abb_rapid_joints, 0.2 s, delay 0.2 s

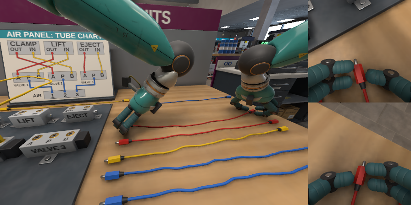R joints 91 61 -104 95 -122 76 22, 545 -378 857, 30 -53 -80, -75 -65 15, 15, tips 0 -16 129, 12 15 131, -12 17 130. L joints 102 20 -103 81 -94 95 58, 458 88 857, 10 58 -81, 92 -36 -14, 15, tips 0 16 129, 12 -15 131, -12 -17 130. Torso joints 476. Base. Head 0 26. Camera 199 0 1060, 90 0 -43, 0 -100 0
T_ROB_R: MoveAbsJ [91.5,61.1,-104.0,94.6,-122.0,76.0,21.7], vmax, fine, tool0;
T_ROB_R: g_MoveTo 15.0;
T_ROB_R: Set_thumb [0.0,-15.9,129.4];
T_ROB_R: Set_index [11.5,15.0,130.6];
T_ROB_R: Set_middle [-11.5,17.4,130.3];
T_ROB_L: MoveAbsJ [101.8,19.9,-103.0,80.9,-94.4,95.0,58.0], vmax, fine, tool0;
T_ROB_L: g_MoveTo 14.9;
T_ROB_L: Set_thumb [0.0,16.1,129.2];
T_ROB_L: Set_index [11.5,-15.3,130.5];
T_ROB_L: Set_middle [-11.5,-16.5,130.4];
Set_torso [475.5];
Set_base [0.0,0.0,0.0];
Set_head [0.1,25.8];

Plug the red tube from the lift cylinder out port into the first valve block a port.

T_ROB_R: MoveAbsJ [91.4,60.9,-103.9,94.5,-122.2,75.8,22.0], vmax, fine, tool0;
T_ROB_R: g_MoveTo 3.7;
T_ROB_R: Set_thumb [0.0,-11.6,129.4];
T_ROB_R: Set_index [11.5,7.3,130.6];
T_ROB_R: Set_middle [-11.5,11.3,130.4];
T_ROB_L: MoveAbsJ [101.8,19.6,-103.0,80.5,-94.5,94.9,58.2], vmax, fine, tool0;
T_ROB_L: g_MoveTo 3.5;
T_ROB_L: Set_thumb [0.0,11.8,129.2];
T_ROB_L: Set_index [11.5,-7.6,130.5];
T_ROB_L: Set_middle [-11.5,-10.0,130.5];
Set_base [-0.2,0.0,0.0];
